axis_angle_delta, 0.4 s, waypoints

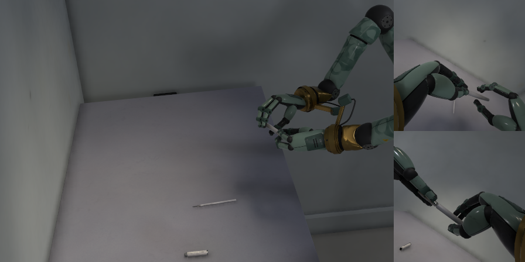R 497 -21 235, 64 49 -59, 64 9 76, 19, tips 13 24 104, 18 55 105, 4 55 105. L 471 40 250, 41 -88 -24, -89 -45 10, 0, tips 14 -35 105, 18 -42 105, 4 -48 107. Camera 686 1321 1022, -1 -87 -50, -100 6 -8

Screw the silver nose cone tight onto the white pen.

right position: -0.2 -0.2 0.2; rotation: -0.74 -0.19 -0.64 4.3; gripper: 1.9; thumb: 0.0 -0.1 0.0; index: 0.0 0.0 0.0; middle: 0.0 0.0 0.0
left thumb: -0.2 -0.5 -0.1; index: 0.0 0.0 -0.1; middle: 0.0 0.7 -0.3
